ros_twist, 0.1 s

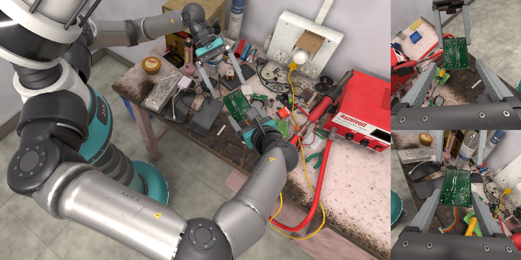R 447 -5 952, -5 84 -54, 94 22 27, 61. L 423 79 971, 33 -78 -52, -93 -20 -30, 80. Camera 239 -378 1563, 9 49 -87, 99 -17 1

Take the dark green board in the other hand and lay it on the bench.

right_twist: {linear: {x: 0.000, y: 0.000, z: 0.000}, angular: {x: 0.00, y: 0.00, z: 0.00}}
right_gripper: {position: 0.051}
left_twist: {linear: {x: 0.022, y: -0.075, z: -0.039}, angular: {x: 0.00, y: 0.00, z: 0.00}}
left_gripper: {position: 0.080}
